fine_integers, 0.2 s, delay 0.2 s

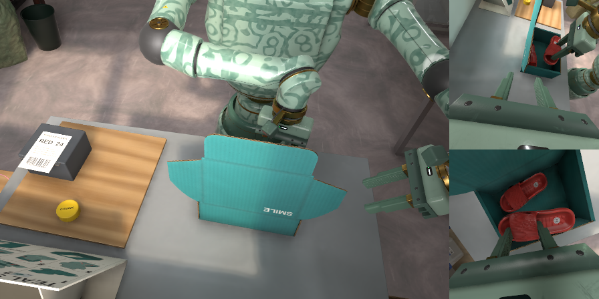R 508 39 922, 20 -5 -98, -22 -97 0, 49. L 637 208 1018, -5 -70 -71, -100 5 2, 44. Base. Camera 1025 -32 1557, -64 -6 -77, -14 99 4
50776,3920,92246,30783,-3459,3211,4896,63731,20765,101782,17195,-17857,6792,4399,0,0,0

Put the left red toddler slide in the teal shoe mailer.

51074,3846,86027,30842,-3078,3203,4404,63743,20721,101761,17196,-17856,6787,4399,5,-2,-1
